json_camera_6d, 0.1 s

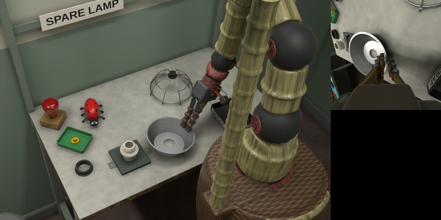R 85 53 1571, -40 81 43, 66 -7 75, 9. Camera 1241, 4 -68 -74
{"arm": {"position": [0.085, 0.053, 1.571], "rotation": [-0.635, -0.583, 0.507, 0.661, -0.069, 0.748], "gripper": 0.009}}

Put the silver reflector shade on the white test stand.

{"arm": {"position": [0.085, 0.051, 1.569], "rotation": [-0.634, -0.583, 0.507, 0.661, -0.069, 0.747], "gripper": 0.000}}
